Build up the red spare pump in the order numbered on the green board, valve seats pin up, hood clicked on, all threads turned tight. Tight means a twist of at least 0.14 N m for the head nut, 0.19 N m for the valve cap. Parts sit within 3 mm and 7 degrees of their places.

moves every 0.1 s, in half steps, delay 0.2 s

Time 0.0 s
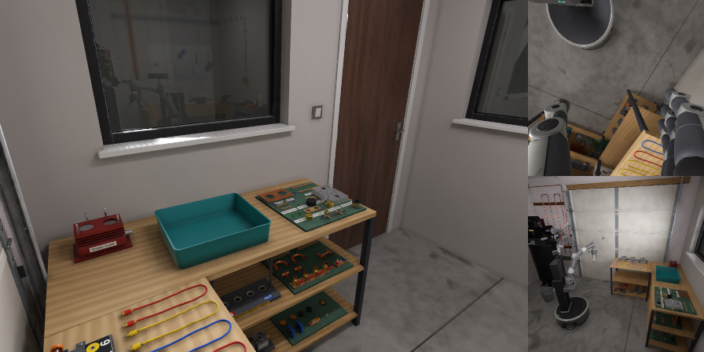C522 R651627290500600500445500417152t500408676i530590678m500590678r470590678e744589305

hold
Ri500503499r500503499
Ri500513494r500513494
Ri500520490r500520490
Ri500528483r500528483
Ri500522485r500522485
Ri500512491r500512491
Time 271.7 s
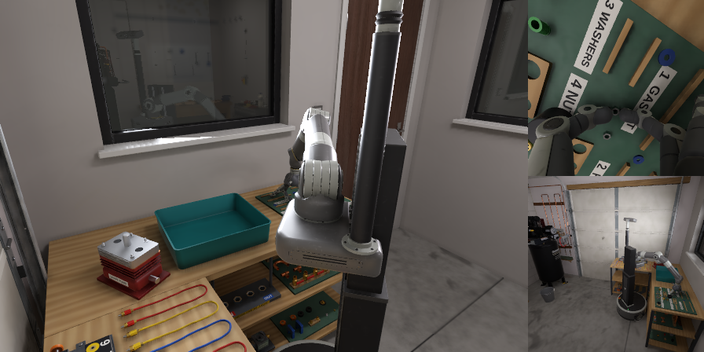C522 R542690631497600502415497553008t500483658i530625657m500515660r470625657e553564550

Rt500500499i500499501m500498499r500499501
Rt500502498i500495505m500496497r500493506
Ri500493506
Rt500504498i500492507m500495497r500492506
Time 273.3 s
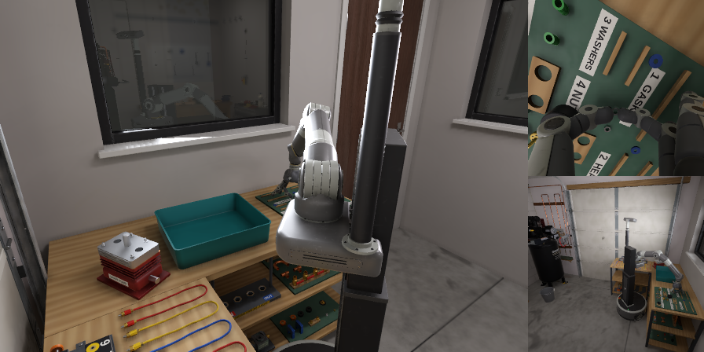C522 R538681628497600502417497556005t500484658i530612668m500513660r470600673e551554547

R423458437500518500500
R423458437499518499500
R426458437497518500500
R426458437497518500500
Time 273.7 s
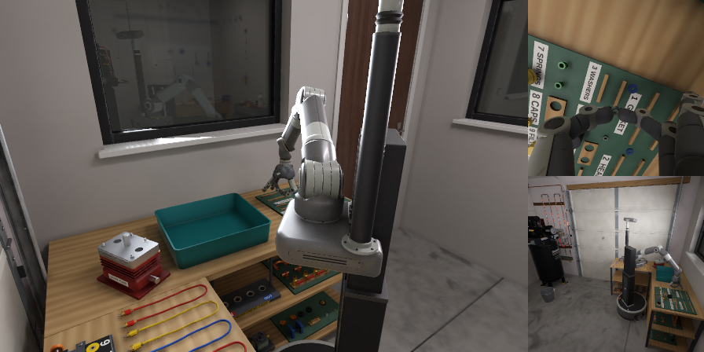C522 R524672617498600503424497565005t500484658i530612668m500513660r470600673e545542542

R424458436497518500500e463448461
R424458436497518500500e464452460
R424460436500520500500e462456457
R424464436500520500500e459462456
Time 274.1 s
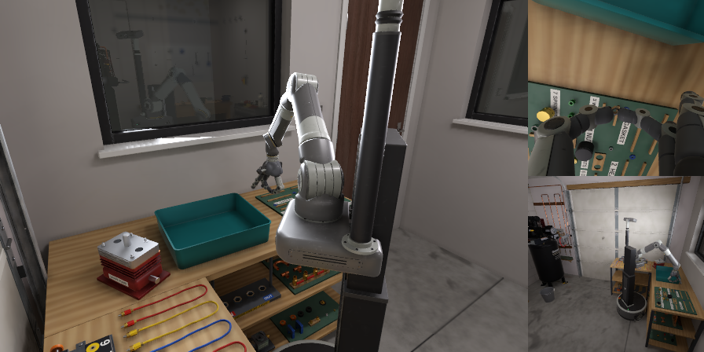C522 R508663602498600502434497575005t500484658i530612668m500513660r470600673e536529533

R420472434497518500500
R420482434497518500500
R420490434497520500500
R419492433497520500500
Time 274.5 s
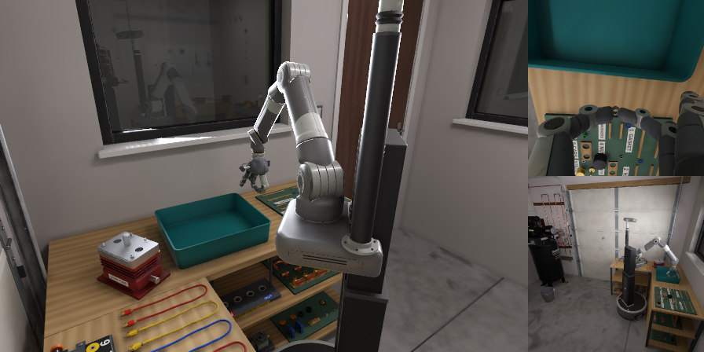C522 R491656588499600502446498584005t500484658i530612668m500513660r470600673e526520523

R419494430500520500500
R418494431500520500500
R419494433499518501500
R419494433499518501500
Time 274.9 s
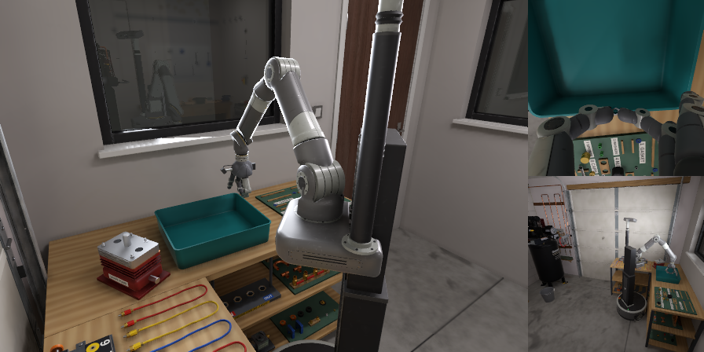C522 R473654572499600502461498592005t500484658i530612668m500513660r470600673e516516515

R421494431499520499500
R421494431499520499500
R418494431499520501500e463500471
R419494433499520501500e463502471
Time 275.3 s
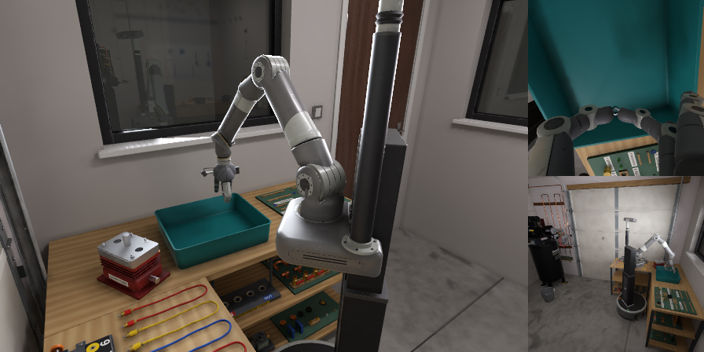C522 R455653557500600501475499597005t500484658i530612668m500513660r470600673e506515507

R420494434500520500500e461504468
R418494431500520500500
R419494430500518500500
R419494433499518501500
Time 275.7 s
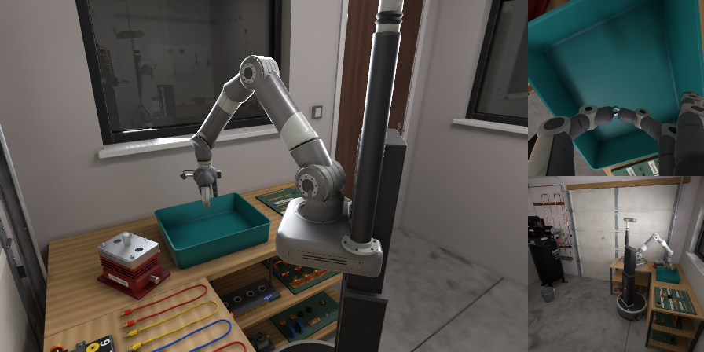C522 R436651542500600501491499600005t500484658i530612668m500513660r470600673e497515499

R419494433499520501500
R419494433500520500500
R419494433500520500500
R421496431499520501500
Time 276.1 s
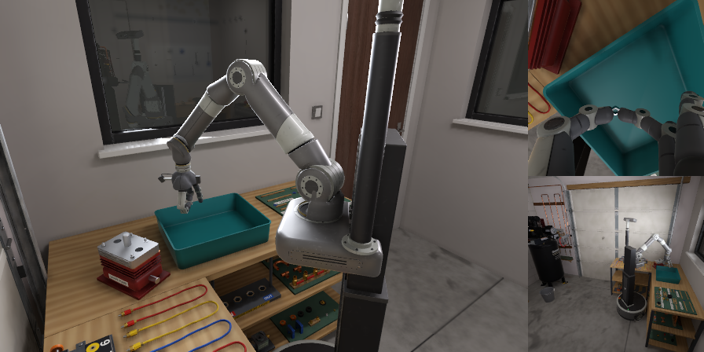C522 R418650526500600501507499600005t500484658i530612668m500513660r470600673e487518491

R421494431500520503500
R421494431501520501500
R418494431500518500500
R419494433499518501500e459534472
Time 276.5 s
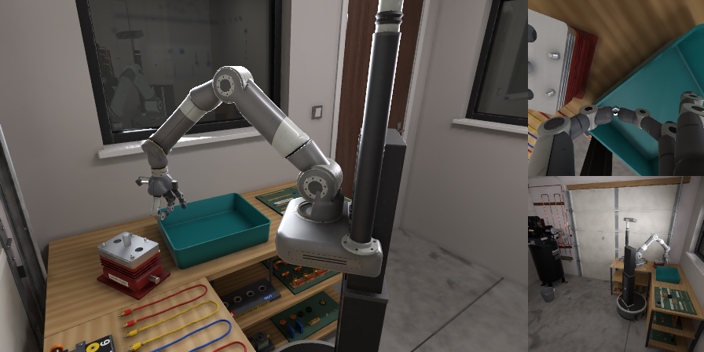C522 R400649511500600501523500597005t500484658i530612668m500513660r470600673e478522483

R427496439499518501500e465534475
R437496447499516501500e466534474
R449496457501512501500e473528479
R463496471501508501500e481520485
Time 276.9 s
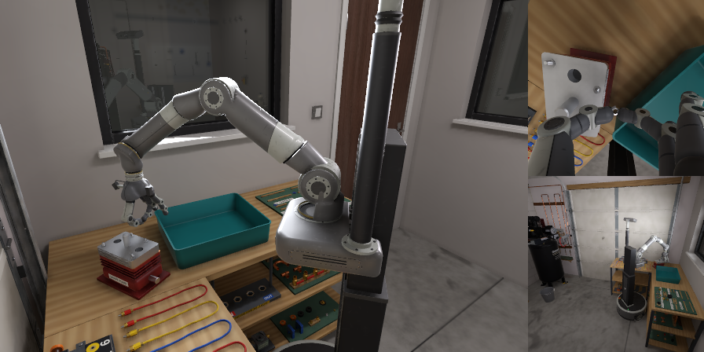C522 R383648496500600500536500593005t500484658i530612668m500513660r470600673e468530476

R482498486
R496500496499502501500
hold
hold
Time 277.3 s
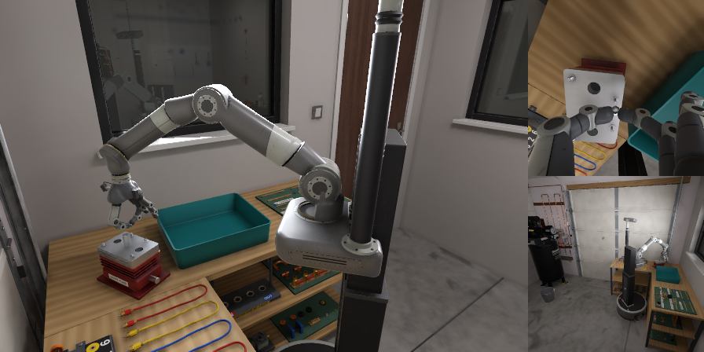C522 R377647490500600500541500591005t500484658i530612668m500513660r470600673e464535472

R503516500
R503532500
R501532499
R500522500
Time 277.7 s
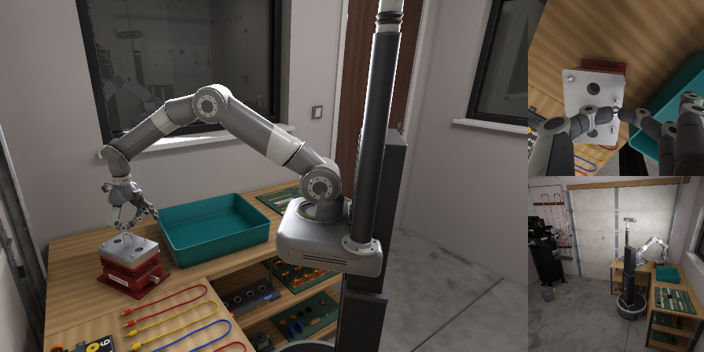C522 R377650490500600500542500591005t500484658i530612668m500513660r470600673e464535472

R503514500
R501510501
R500506500
hold
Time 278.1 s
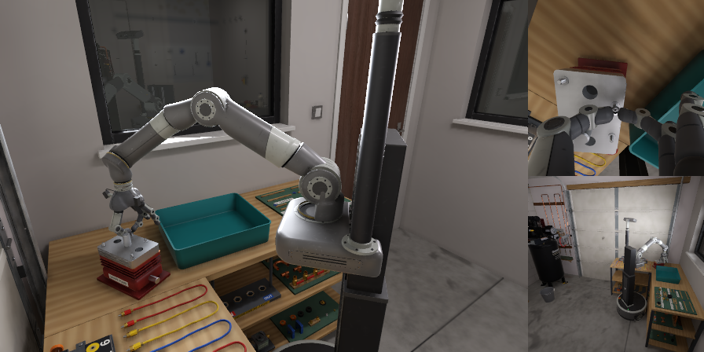C522 R377654490500600500542500591005t500484658i530612668m500513660r470600673e462537472

hold
hold
R500504500m500493496
R500508500t500506497i500499501m500490494r500499501
R500506500i500498501m500489494r500497502
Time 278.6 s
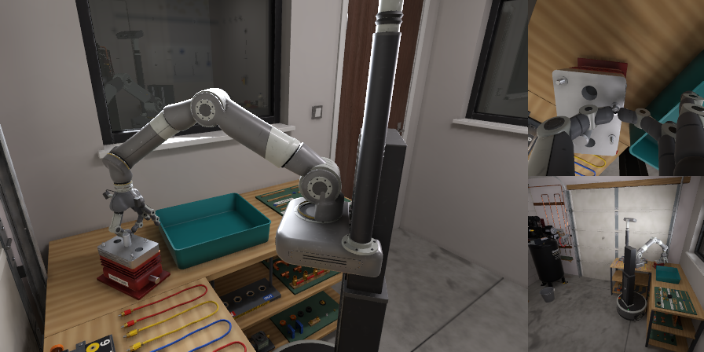C522 R377655490500600500542500591005t500484658i530612668m500513660r470600673e462538472

R500502500500506500500i500498502r500496502
R500502500500538500500i500498501r500496502
R500500500500574500500i500497502
R500500500501588499500i500498501r500498501
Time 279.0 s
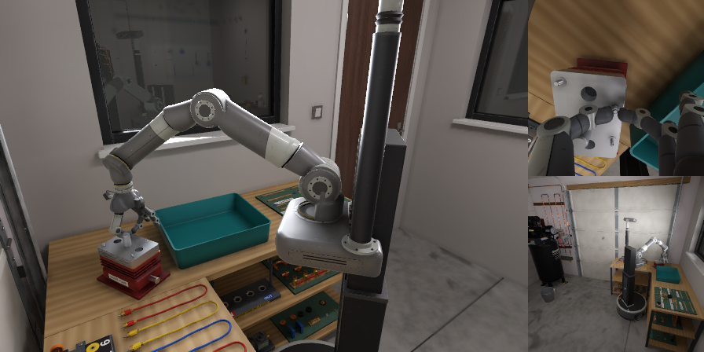C522 R377656490500600500543500590005t500484658i530610669m500513660r470598675e462538472

R500500500501590499500
R500500500500590500500
R500500500500582500500t500505498i500504498m500492496e496504480
R500500500500550500500t500502499i500502499m500497499
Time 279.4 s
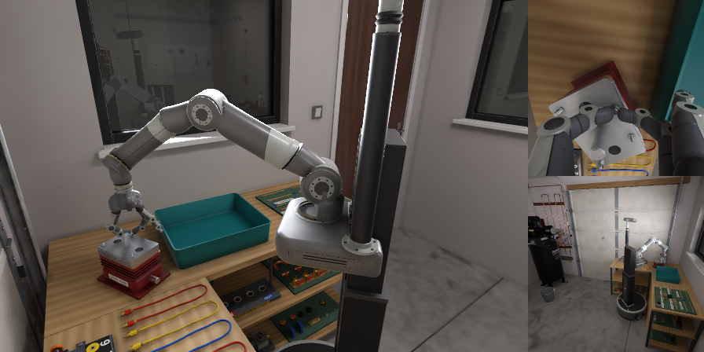C522 R377656490500600500588500547005t500484658i530603673m500513660r470596676e460539466

Rt500499500i500501500m500501500
R500500503500502500500t500497500m500502500
Rt500496500m500504500
R500500500t500497500i500506496m500504500r500509496
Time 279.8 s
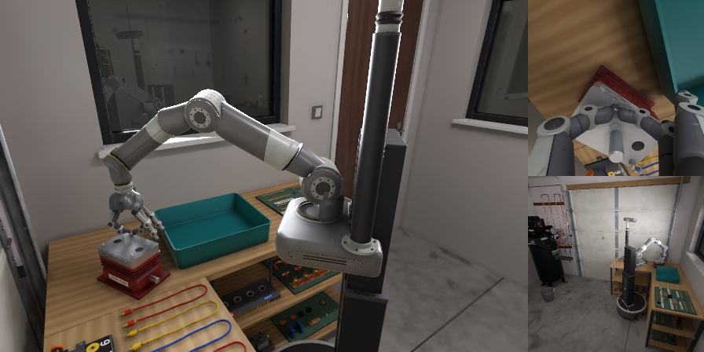C522 R377656490500600500600500509005t500484658i530605672m500513660r470595676e460539463

Ri500513491r500519490
Ri500513490r500519488
R500500500500492500500i500512491r500514490
R500500500500460500500i500510492r500506495
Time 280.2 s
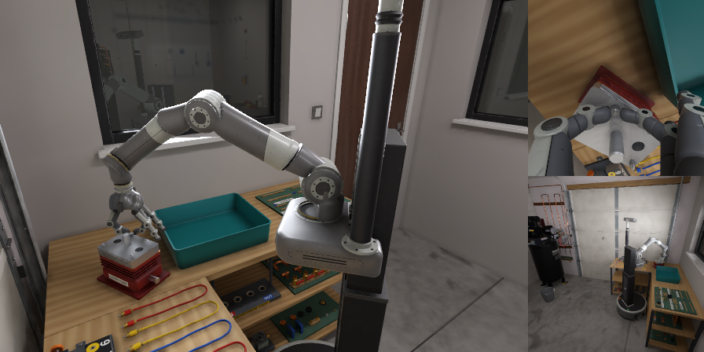C522 R377656490500600500600500509013t500481658i530609669m500517660r470604672e460539463

R501500501500428500500i500507494r500507494
R500500503500414500500
R500500500500410500500t500505500i500502498m500496500r500511491
R500498500500410500500m500495500
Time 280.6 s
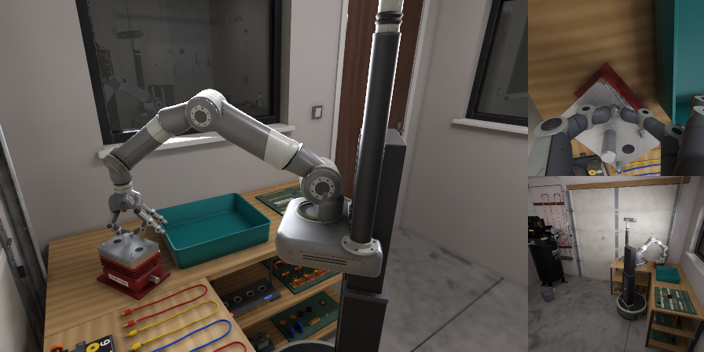C522 R377656490500600500593500538013t500480658i530622659m500517660r470614666e460539466

R500498500500418500500t500505500m500495500
R500498500500450500500t500500499m500495500
R501500501500490500500t500500499m500498499
R501500501500538500500t500503498i500497503m500495497r500499501
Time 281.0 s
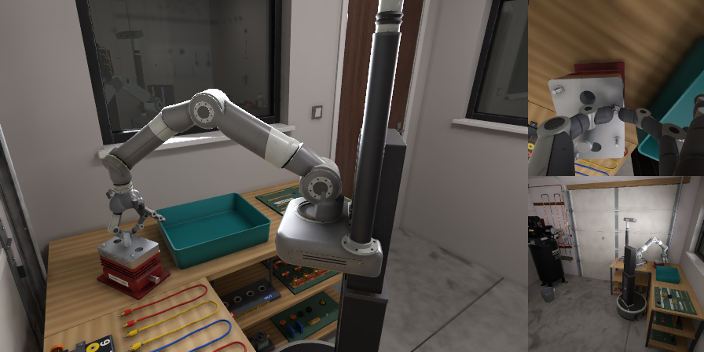C522 R377656490500600500548500588006t500484659i530624657m500513660r470623658e461538471

R500500500500574500500t500506497i500493506m500493495r500494505e495502486
R500500497500588500500t500507496m500492495r500490508
R500500500500590500500t500507496i500492506m500490495
R500500500500590500500i500492506r500492506
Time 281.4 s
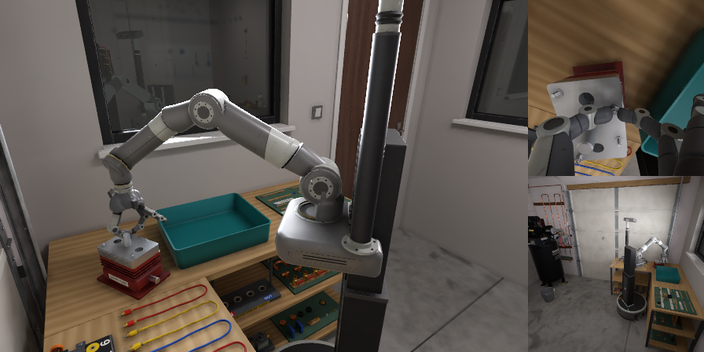C522 R377656490500600501566500575005t500483658i530622659m500512660r470623659e461538470

R500500500500582500500t500505497i500495504m500492496
R500500500500548500500t500502499i500501499m500497499r500501500
R500500500500506500500t500499500i500505496m500501500r500505497
R500500500500462500500t500497500m500502500
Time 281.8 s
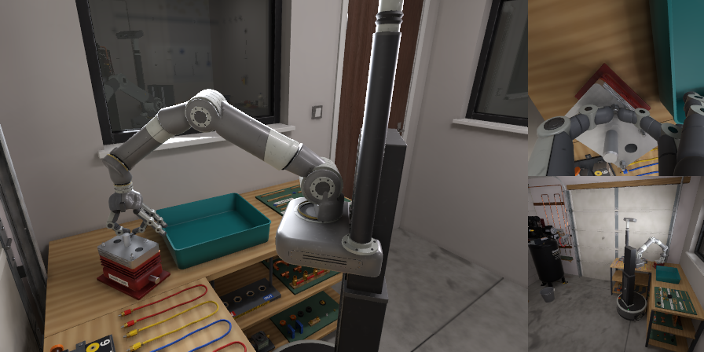C522 R377656490500600500599500516005t500484658i530613666m500512660r470612667e460539464

R499500501500426500500t500496500m500504500
R500500503500412500500t500497500i500502498m500504500r500503497
R500500500500412500500t500506499i500507494m500495499r500509492
R500500500500412500500i500507494m500494499
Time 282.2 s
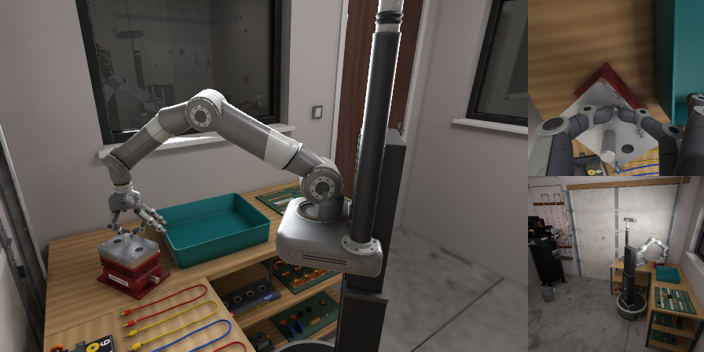C522 R377656490500600500592500539009t500482658i530617663m500514661r470616665e460539466

R500500500500418500500e507498532
R501500501500450500500t500501499m500498499
R501500501499492501500t500503497i500497503m500494496r500502498
R501500501500538500500t500505496i500493506m500491495r500498502
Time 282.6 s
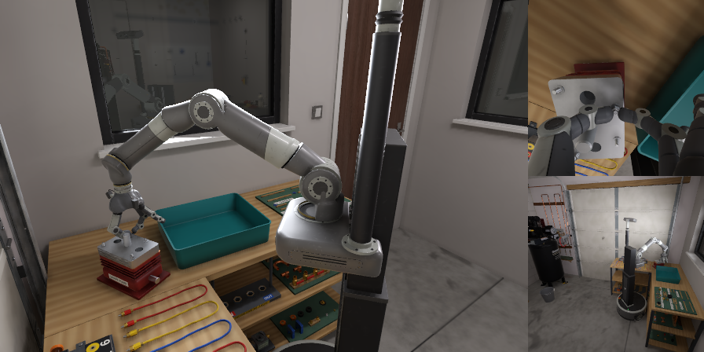C522 R377656490500600501548499588006t500484659i530624657m500513661r470620661e461538472

R501500499500574500500t500506496i500493506m500491495r500494505
R501500499500588500500t500507496i500492506m500490495r500493505
R501500499500590500500i500492506r500492506
R501500499500590500500i500492506r500494504
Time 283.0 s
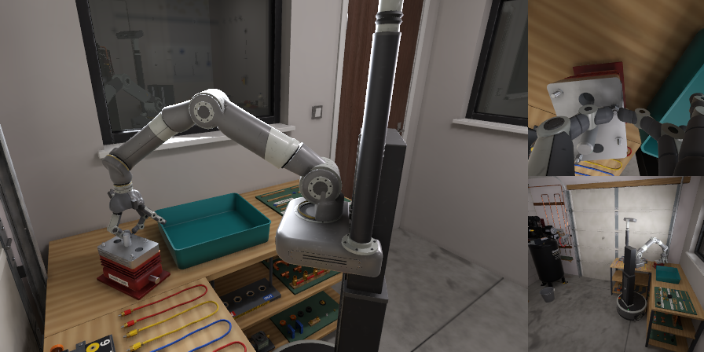C522 R377656490500600500566500575005t500483658i530619662m500512660r470618663e461538470

R500500500500584500500t500505497i500495503m500493496
R500500500500550500500t500502499i500502499m500498499r500501499
R500500500500506500500t500499500i500505496m500501500r500504497
R500500500500460500500t500498500m500502500
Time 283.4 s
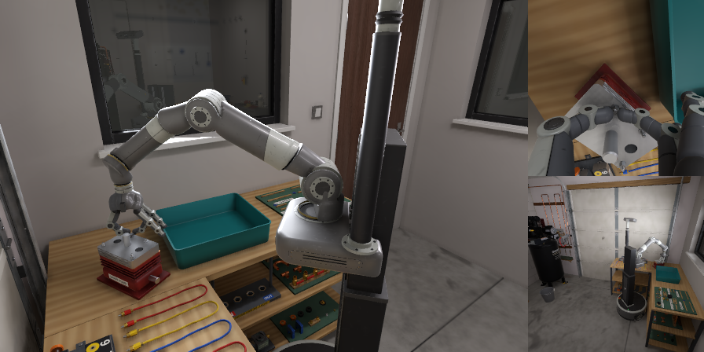C522 R377656490500600500599500516005t500483658i530610668m500512660r470609669e460539463

R500500500500426500500t500496500m500504500
R499500501500414500500t500497500e506496534
R499500501500412500500t500506500i500510492m500495500r500512490
R500498503500412500500m500495500
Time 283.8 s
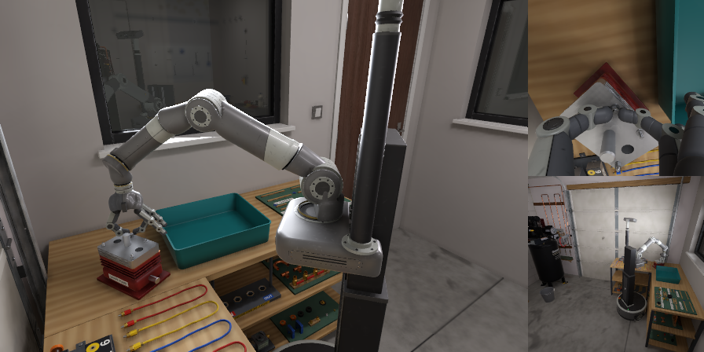C522 R377656490500600500592500539009t500482658i530615665m500514660r470613667e460539465

R500498500500418500500m500495500
R501500501500450500500t500502498m500497498r500503497
R501502501500490500500t500503496i500497503m500493495r500497503
R503502500499538499500t500505495i500493506m500490493r500493506
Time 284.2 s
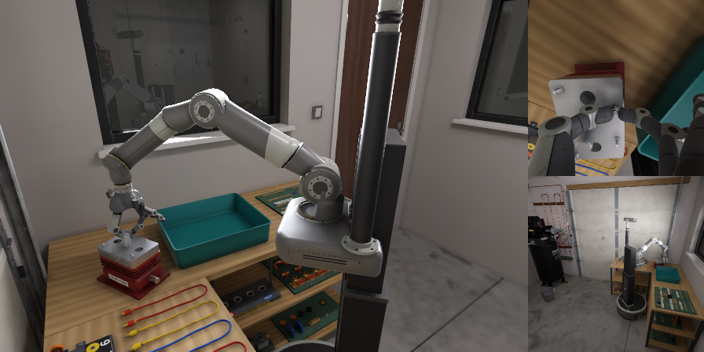C522 R377656490500600501548500588005t500484660i530624658m500513661r470623658e461538472

R501500499499574499500r500492506
R501500499500588500500t500507496i500492506r500492506
R501500499501590501500i500492506m500490495r500492506
R501500499500590500500i500492506r500492505
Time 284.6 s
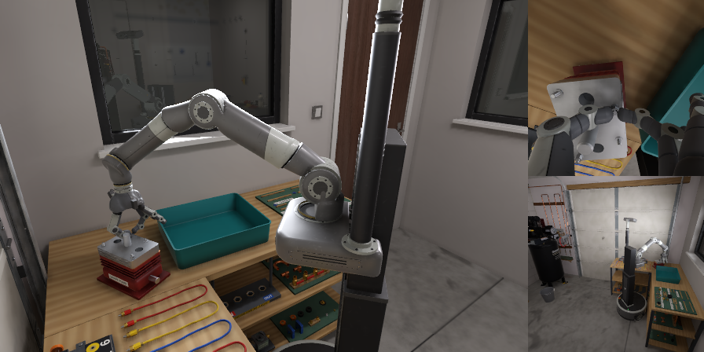C522 R377656490500600500566500575005t500483658i530619662m500512660r470618662e461539470

R501500499500584500500i500492505r500492505e496504480
R499500499500550500500i500492505r500492505
R500500500500516500500i500492505r500492505
Ri500492505r500492505
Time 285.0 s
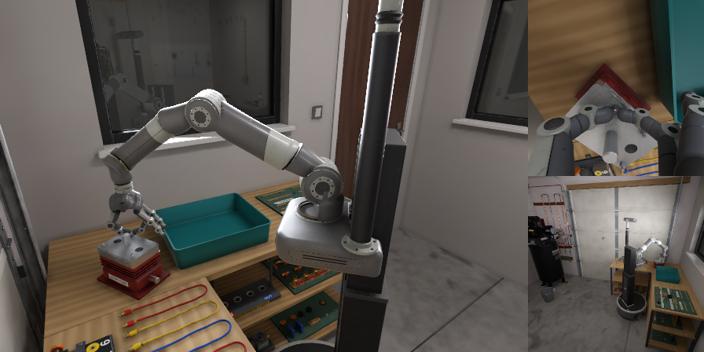C522 R377656490500600500599500516005t500484658i530610669m500512660r470608669e460539464

Ri500493504r500492504
Rt500505497i500497501m500492496r500496502
R500500500500498500500t500502499i500502499m500497499r500502499
R500500500500490500500t500499500i500505497m500501500r500505497
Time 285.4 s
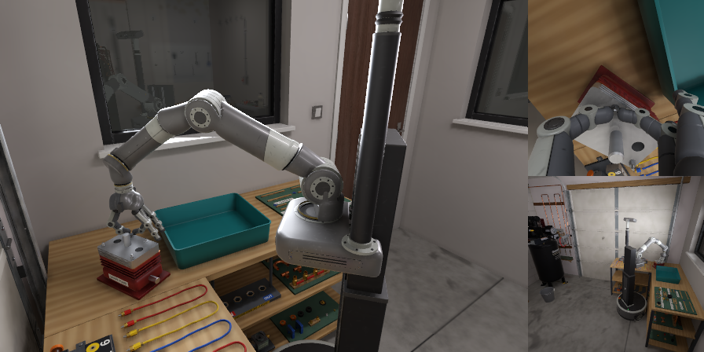C522 R377656490500600500600500509005t500484659i530600674m500512660r470599675e460539464

R500500500500458500500t500498500i500504498m500502500
R500500500500428500500t500496500m500504500
R499500501500414500500m500504500
R499500501500412500500t500506500i500521484m500495500r500523484
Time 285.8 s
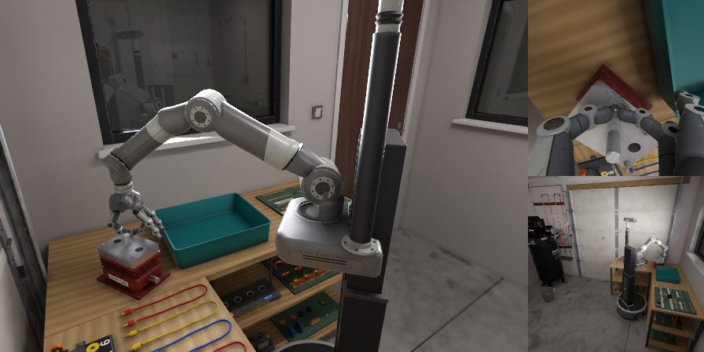C522 R377656490500600500595500531007t500483659i530603673m500513660r470602673e460539466

R500500500500412500500t500507499m500495499
R501498501500418500500m500494499
R501500501500450500500t500501498i500507495m500497498r500505495
R501500501500492500500t500503497i500499501m500494496r500497502
